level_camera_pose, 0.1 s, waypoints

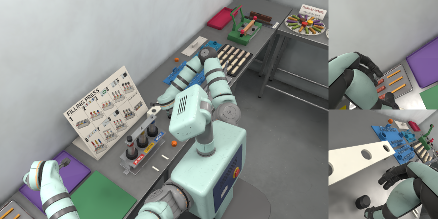R 32 1118 995, 0 100 1, 35 -1 94, 46, tips 13 10 105, 20 68 105, 5 69 106. L -416 846 405, 0 100 0, 94 0 -35, 21, tips 14 -16 90, 14 -62 92, 5 -37 63. Base. Camera 1181, 0 75 67, 100 0 0
R508780499500600501535499594046t500500500i500500500m500500500 L396712351500600500594500465021t500500500i500500500m500500500 B500500500

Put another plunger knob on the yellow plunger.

R508782499500600501535499594032t500509499i500491500m500491499 L396712351500600501594501466021t500500501
